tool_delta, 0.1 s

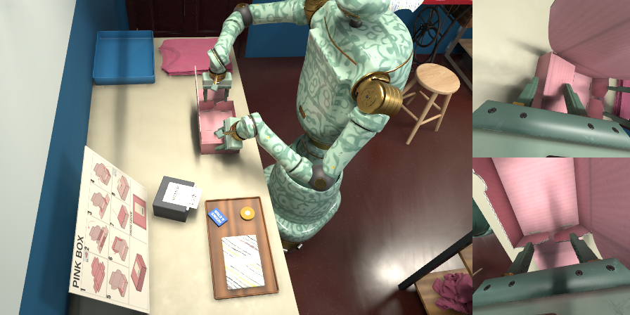R 16 1051 1107, -1 100 0, -99 -1 -13, 72. L 33 1057 887, -52 80 31, -11 -42 90, 50. Base. Camera 1123, 8 79 61, 100 -10 0

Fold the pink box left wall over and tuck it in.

R499500506501500500501 L503498507514509508499 B500500500
